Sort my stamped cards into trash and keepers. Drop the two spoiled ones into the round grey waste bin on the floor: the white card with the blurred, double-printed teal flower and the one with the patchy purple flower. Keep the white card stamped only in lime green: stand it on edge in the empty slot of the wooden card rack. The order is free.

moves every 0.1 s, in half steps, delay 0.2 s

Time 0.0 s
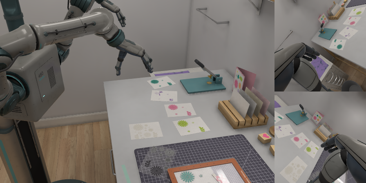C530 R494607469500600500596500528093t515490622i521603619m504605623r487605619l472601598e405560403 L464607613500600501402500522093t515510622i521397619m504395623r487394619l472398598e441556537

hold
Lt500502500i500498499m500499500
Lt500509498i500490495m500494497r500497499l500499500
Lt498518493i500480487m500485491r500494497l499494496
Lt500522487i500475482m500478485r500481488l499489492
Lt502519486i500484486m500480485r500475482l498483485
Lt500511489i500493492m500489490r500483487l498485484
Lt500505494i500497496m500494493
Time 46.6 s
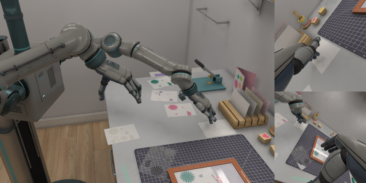C530 R484607425500600500600500501093t515490622i521603619m504605623r487605619l472602598e388580378 L562667476490599501401490512000t556396574i521396619m504395623r488394619l468400599e471605527

hold
L500500500
hold
Lt513509504i500495498m500498499
Lt529537517i500487493m500491496r500495498l500498498
Lt523571533i500480487m500483490r500489494l501493495
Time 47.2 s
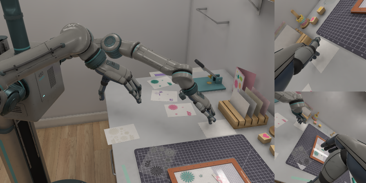C530 R484607425500600500600500501093t515490622i521603619m504605623r487605619l472601598e388580378 L562667476489599501401489513000t556396574i521396619m504395623r488394619l468400599e471605526

Lt490598537i500478482m500477484r500478485l501485488
Lt445604520m500484487r500478482l500481483
Lt440574503i500493492m500492492r500484486l500485485
Lt454542489i500498497m500495494r500495494
Lt476518489i500499499r500498498l500495494
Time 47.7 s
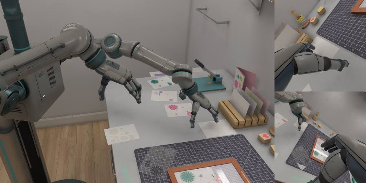C530 R484607425500600500600500501093t515490622i521603619m504605623r487605619l472601598e388580378 L562667476489599501401489513093t548509618i521371600m504372607r488371604l469383585e471605526

Lt489508493
Lt496503496
L500502500
L500508500t498500498
L500514500t499500499
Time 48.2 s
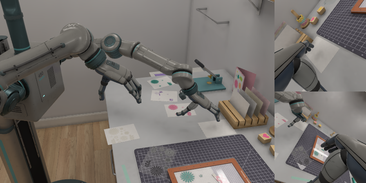C530 R484607425500600500600500501093t515490622i521603619m504605623r487605619l472602598e388580378 L562667476489599501401489513093t516537606i521369599m504368602r488368600l468376577e471605526

L500520500
L500524500
L500526500
L500526500
L500520500
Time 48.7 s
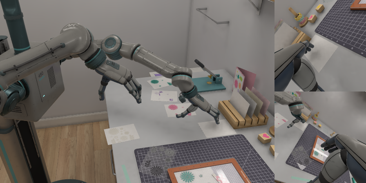C530 R484607425500600500600500501093t515490622i521603619m504605623r487605619l472601598e388580378 L562671476489599501401489513093t515537605i521369599m504368602r488368600l468376577e471607526

L500516500
hold
Lm500500501
hold
L500502500
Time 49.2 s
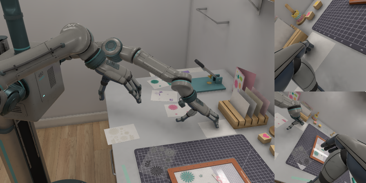C530 R484607425500600500600500501093t515490622i521603619m504605623r487605619l472601598e388580378 L562676476489599501401489513093t515537605i521369599m504368602r488368600l468376577e471610526

L497504500
L490504501m501501501
L480502501501498502500
L462502501501496502500
L446502501501494502500
L435502500500492503500m500503502
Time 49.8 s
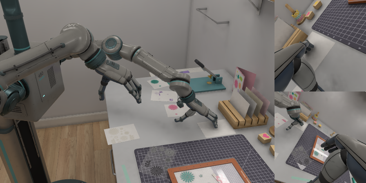C530 R484607425500600500600500501093t515490622i521603619m504605623r487605619l472601598e388580378 L559676475490599502401489512093t515537605i521369599m504366602r488368600l468376577e472604530

L431504498500492503500m500504502
L428504498501492502500
L425504495501492502500
L424504493501492502500m500504503
L425504495500492503500
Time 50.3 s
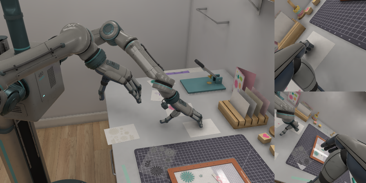C530 R484607425500600500600500501093t515490622i521603619m504605623r487605619l472601598e388580378 L541676475490599501401490505093t515537605i521369599m504367602r488368600l468376577e469590536

L425504495500492503500
L425504495501490502500e481464493
L424504493501490502500m499504503e480466488
L425502492500492503500e482472491
L428502492500494503500m499504503
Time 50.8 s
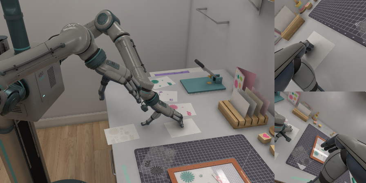C530 R484607425500600500600500501093t515490622i521603619m504605623r487605619l472601598e388580378 L520677473490600500401490496093t515537605i521369599m504367602r488368600l468376577e463579536

L437504493500494503500
L452504496501494504500m500504502
L469504497
L485504497
L496504498500500503500m501504502
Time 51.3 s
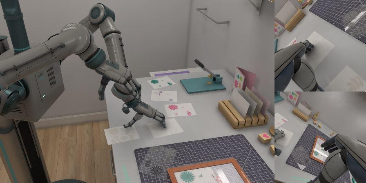C530 R484607425500600500600500501093t515490622i521603619m504605623r487605619l472602598e388580378 L503677471490599499401490490093t515537605i521369599m503368603r488368600l468376577e460574534

L500504497
hold
L500502497500500503500
L501496494500498503500
L502492490500494503500
L508490485500486503500
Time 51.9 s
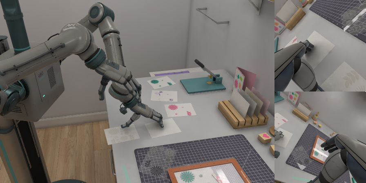C530 R484607425500600500600500501093t515490622i521603619m504605623r487605619l472601598e388580378 L502677471490599499401490490093t515537605i521369599m504369603r488368600l468376577e459574534

L513492481500480500500m500498499
L515496480500478500500m500497499
L515498477500476500500m500497498
L515498477500476500500
L516500479502476499500m500499499
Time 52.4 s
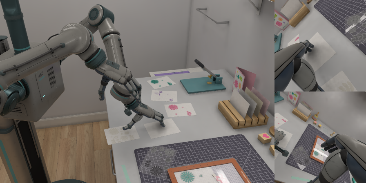C530 R484607425500600500600500501093t515490622i521603619m504605623r487605619l472602598e388580379 L505675467489599497404488476093t515537605i521369599m504370604r488368600l468376577e460575529

L517502480500476497500
L516502482499474498500
L517502483500476500500
L517506483500478500500
L513508487502484499500
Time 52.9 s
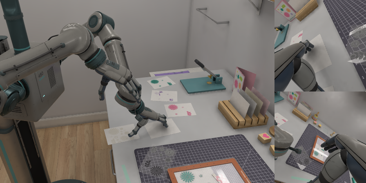C530 R484607425500600499600500501093t515490622i521603619m504605623r487605619l472602598e388580379 L509675462490599494412488454093t515537605i521369599m504368603r488368600l468376577e460580520

L508510491502490499500
hold
L502502499500498500500
hold
hold
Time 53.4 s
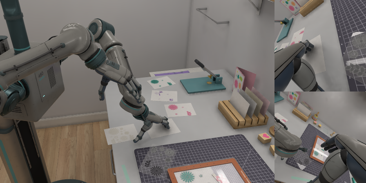C530 R484607425500600500600500501093t515490622i521603619m504605623r487605619l472601598e388580378 L512677459491599494419489442093t515537605i521369599m504368602r488368600l468376577e460585514

L500502500
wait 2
L501502502
hold
Lm499500501
L497500500
L490502501
L482502500
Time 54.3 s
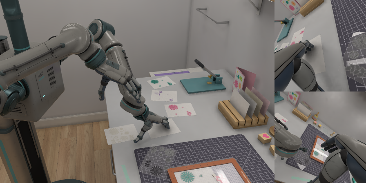C530 R484607425500600500600500501093t515490622i521603619m504605623r487605619l472601598e388580378 L512677459491599494419489442093t515537605i521369599m504368602r488368600l468376577e460585514

L470500504498498501500
L461500512498496501500
L465500527500496500500m500502501
L475502542500496500500
L482502554m500502501
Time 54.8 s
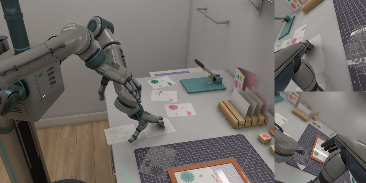C530 R484607425500600500600500501093t515490622i521603619m504605623r487605619l472601598e388580378 L505677460491599493420489441093t515537605i521369599m504367602r488368600l468376577e459581517

L485502560498496501500
L486500561e496476539
L485502557501496502500
L482502557501496502500
L478502552498496501500
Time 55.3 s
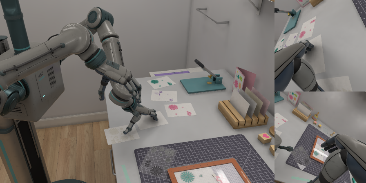C530 R484607425500600500600500501093t515490622i521603619m504605623r487605619l472602598e388580378 L500677475492599493422489438093t515537605i521369599m504368603r488368600l468376577e458574528

L470502546498496501500
L461502541501496502500
L454502533501496502500
L454502526500496500500m498502501
L464502520498496501500
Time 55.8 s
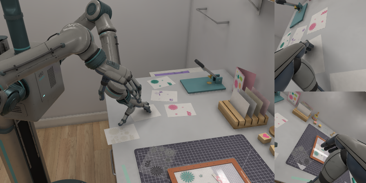C530 R484607425500600500600500501093t515490622i521603619m504605623r487605619l472602598e388580378 L493678487492599493424489436093t515537605i521369599m505368602r488368600l468376577e457570535

L477502514
L490502506
Lm499502502
hold
hold
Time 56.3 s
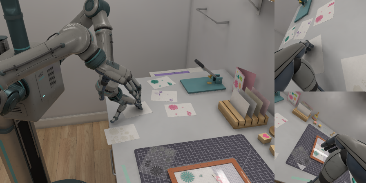C530 R484607425500600500600500501093t515490622i521603619m504605623r487605619l472601598e388580378 L485678492492599492425489434093t515537605i521369599m503368602r488368600l468376577e455567538

L500500500m500502502
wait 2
L500502500500498500500
L494502505500496500500
L489502512500494500500m500502501
L481502521498488501500
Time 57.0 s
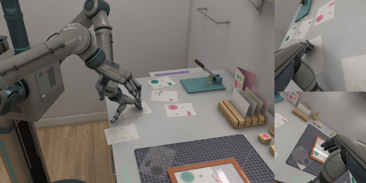C530 R484607425500600500600500501093t515490622i521603619m504605623r487605619l472601598e388580378 L485678492492599493426489434093t515537605i521369599m504368603r488368600l468376577e455567538

L473502530498482501500
L470502536500480500500m499502501
L468504537500480500500
L467506538502480499500
L465506539505478496500
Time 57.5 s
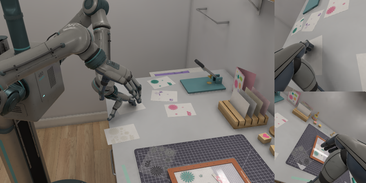C530 R484607425500600500600500501093t515490622i521603619m504605623r487605619l472601598e388580378 L478678499493599492436489424093t515537605i521369599m505368603r488368600l468376577e453566541

L468506540504478499500
L470504538503480500500m498502501e495494512
L468506540503480497500e494494508
L467508541505478496500e497498503
L469508541507478496500
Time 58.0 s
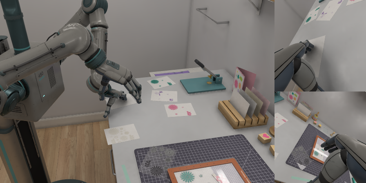C530 R484607425500600500600500501093t515490622i521603619m504605623r487605619l472601598e388580378 L470679510497600494452493413093t515537605i521369599m504369603r488368600l468376577e452564544

L471508540509480498500m499501502
L471510540509480498500
L474508537507482496500
L480508529506486498500m499501501
L487508519507490499500
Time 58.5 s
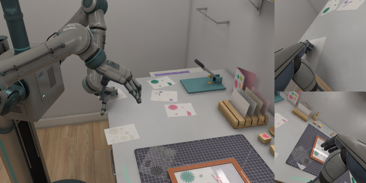C530 R484607425500600500600500501093t515490622i521603619m504605623r487605619l472601598e388580378 L462682521501600502470502405093t515537605i521369599m504368603r488368600l468376577e452564543

L494506508
L498504501
hold
Lm500502501
hold
hold
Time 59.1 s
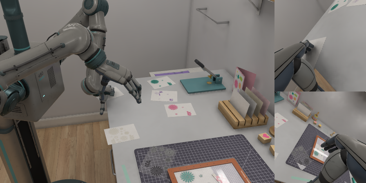C530 R484607425500600500600500501093t515490622i521603619m504605623r487605619l472601598e388580378 L459683525501600506475507403093t515537605i521369599m504368603r488368600l468376577e453565542

L500500500
hold
L500502500
L497504500
L493502498
L490502498
L492502499
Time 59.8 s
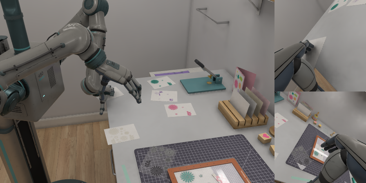C530 R484607425500600500600500501093t515490622i521603619m504605623r487605619l472601598e388580378 L459683525501600506475506403093t515537605i521369599m504367602r488368600l468376577e453565542

Lm500503502
hold
hold
Lm499503503e510512515
L500502497e527532542
Le537548560
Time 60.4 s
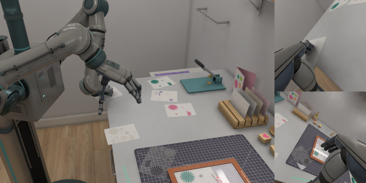C530 R484607425500600500600500501093t515490622i521603619m504605623r487605619l472601598e388580378 L457683525501600506475506403093t515537605i521369599m504367602r488368600l468376577e453565542

Le537556563
L499502498m499504502e532560560
Le526562556
Lt500499501i500501502m500506504r500502502l500501502e521562553
L500496500502500499500t500491507i500512510m500514511r500513511l503509511e513542531
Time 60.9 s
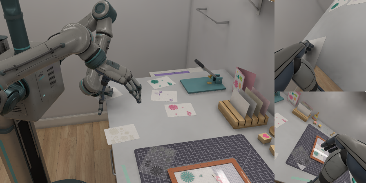C530 R484607425500600500600500501093t515490622i521603619m504605623r487605619l472601598e388580378 L457683525501600507475507403093t515537605i521369599m504367603r488368600l468376577e461577555

L499486498506500498500t500489510i500513511m500513511l503509511e504510502
L497482500512500495500t500489509i500514511m500513511r500513510l503510511
L496484501515502496500t500490506i500512509m500514510r500513509l501510509
L495488504516502494500t500489505i500512508m500513508r500512508l501510509
L495492507519502495500t500490504i500513507m500513507r500512507l500511508
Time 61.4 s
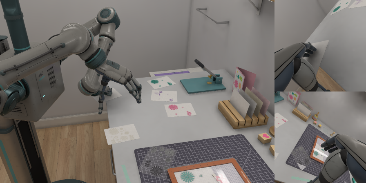C530 R484607425500600500600500501093t515490622i521603619m504605623r487605619l472602598e388580378 L457680525503599512475512404093t515527614i521382610m504379613r488380610l471385588e464584559

L494494505520502496500i500513506m500513504r500513504l500510507
L492494506522502495500t500496501i500512504m500512502r500513502l500511506
L491496508522502492500t500495502i500509503m500510501r500512500
L491496508522502492500t500492502m500512500r500510499
L492496506523502494500t500489502i500503501m500512500r500510499
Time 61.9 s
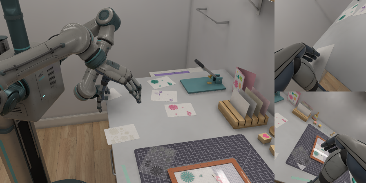C530 R484607425500600499600500501093t515490622i521603619m504605623r487605619l472601598e388580379 L455678527508595530474531408093t515514620i521401620m504399623r488400620l471401600e465582546

L492498506523502494500t500490501i500510502m500511500r500511500
L491500508525504492500t500488500i500511501m500512500r500513500
L491502508525504492500t500489500i500512501m500512500r500513500
L492504506525502492500t500489500i500511500m500512500r500512500
L492506506523502494500t500489500i500511500m500512500r500512500l500491495
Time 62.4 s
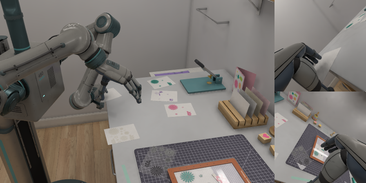C530 R484607425500600499600500501093t515490622i521603619m504605623r487605619l472602598e388580378 L453677530515585550475552418071t515501622i521413623m504416623r488417619l472405602e465584530

L493506504523502494500t500490500i500510500m500513500r500512500
L496506501522502492500t500491500i500513500m500511500r500505500
L497506500520502493500t500491500i500512500m500506500r500505500l500497498
L497506500519502495500t500491500i500508500m500503500r500503500
L499504498519500495500t500492500i500505500
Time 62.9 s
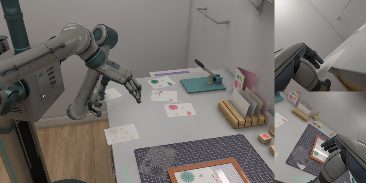C530 R484607425500600499600500501093t515490622i521603619m504605623r487605619l472601598e388580378 L451678532522571567478571433037t515485622i521429623m504435623r488435619l472397597e463591514

L499504498518500493500t500489500
L499502498513500494500t500494500i500501500
L499502498513500497500t501488496i500507498m500504498e495518481
L502500499509500498500t500495500i500499500m500500499l500504503
Lt501492497i500504499m500502499l501513507
